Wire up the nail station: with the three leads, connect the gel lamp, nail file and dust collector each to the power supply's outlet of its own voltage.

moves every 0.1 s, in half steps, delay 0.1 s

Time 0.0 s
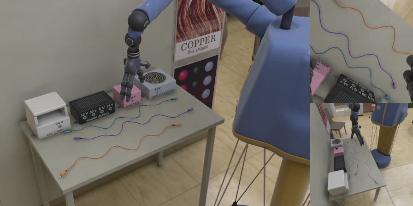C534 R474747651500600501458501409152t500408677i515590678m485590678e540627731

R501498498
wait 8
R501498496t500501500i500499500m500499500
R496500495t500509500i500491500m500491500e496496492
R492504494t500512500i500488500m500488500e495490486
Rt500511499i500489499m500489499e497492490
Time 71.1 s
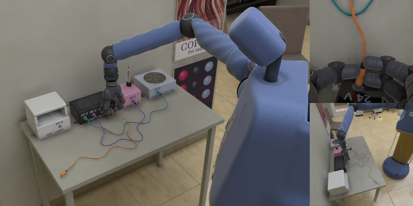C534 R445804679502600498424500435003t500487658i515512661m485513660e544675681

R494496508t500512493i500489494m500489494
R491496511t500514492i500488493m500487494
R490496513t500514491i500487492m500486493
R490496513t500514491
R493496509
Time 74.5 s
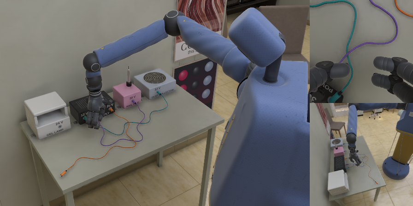C534 R427795638502600500480500402035t500470658i515528660m485528660e522668669

R455494379499428502500
R455494379499428502500
R453494380499428502500
R452492379499428502500e424488421
R455496379500428503500e425482414
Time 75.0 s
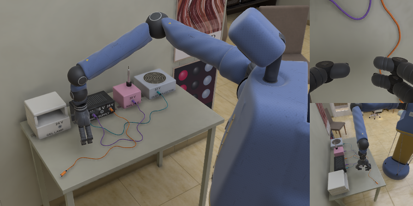C534 R414795607501600500544500410035t500471658i515528660m485528660e502664652

R455498379500428503500e427490411
R457508389499440502500e437504418
R462520402499458502500
R473530426500476500500
R484532449500488500500
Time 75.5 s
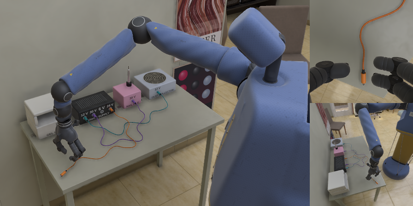C534 R402797579500600500585500447035t500470658i515528660m485528660e484661631

R489522471
R497510488
hold
hold
R501506496
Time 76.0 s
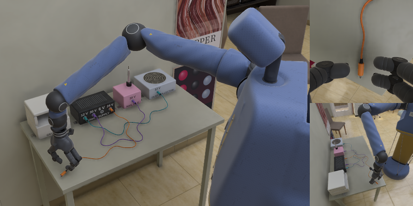C534 R399802572501600500588499452035t500471658i515528660m485528660e480665625

R499518492t500506500i500496500m500496500
R499528489i500495500m500495500
R497532490500498503500i500495500m500495500
R499534494t500502499i500498499m500498499
R501532496t500500501i500498500m500499500
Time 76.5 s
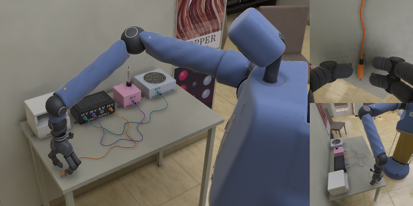C534 R398808570500600500588500452025t500476658i515524660m485523660e479669623

R501526496500500500500t500501499i500497499m500497499
R501516496t500505497i500493498m500493498
Rt500500501i500500501m500500501
R501504498t500502502i500498502m500498502
Rt500502502i500497502m500497502
